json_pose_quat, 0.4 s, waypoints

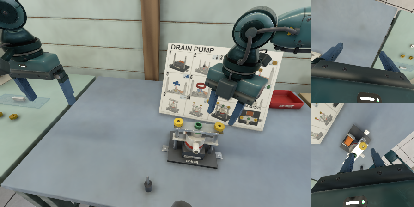R 430 -116 993, 0 0 -100, -62 -79 0, 50. L 401 348 1014, 0 0 -100, 0 100 0, 110. Base. Head 9 39. Camera 114 13 1268, 77 12 -63, 15 -99 0
{"right": {"position": [0.430, -0.116, 0.993], "rotation": [0.001, -0.945, 0.327, 0.002], "gripper": 0.050}, "left": {"position": [0.401, 0.348, 1.014], "rotation": [0.000, 0.000, 1.000, 0.000], "gripper": 0.110}, "base": [0.000, 0.000, 0.000], "head": [0.151, 0.685]}

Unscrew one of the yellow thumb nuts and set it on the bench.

{"right": {"position": [0.431, -0.122, 0.968], "gripper": 0.039}}
